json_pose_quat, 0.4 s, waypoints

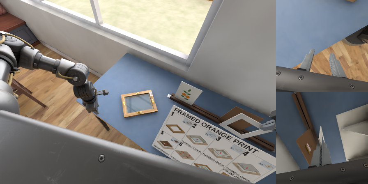R 409 -473 228, 3 2 -100, -92 40 -2, 2. L 355 337 81, 0 0 -100, -90 -44 0, 40. Base. Camera 118 18 745, 53 14 -84, 26 -97 0
{"right": {"position": [0.409, -0.473, 0.228], "rotation": [0.016, -0.549, 0.836, -0.001], "gripper": 0.002}, "left": {"position": [0.355, 0.337, 0.081], "rotation": [0.000, 0.848, -0.530, -0.001], "gripper": 0.040}, "base": [0.000, 0.000, 0.000]}

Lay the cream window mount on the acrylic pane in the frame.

{"right": {"position": [0.442, -0.328, 0.230], "rotation": [0.025, -0.502, 0.864, 0.027], "gripper": 0.000}, "left": {"position": [0.354, 0.337, 0.081]}}
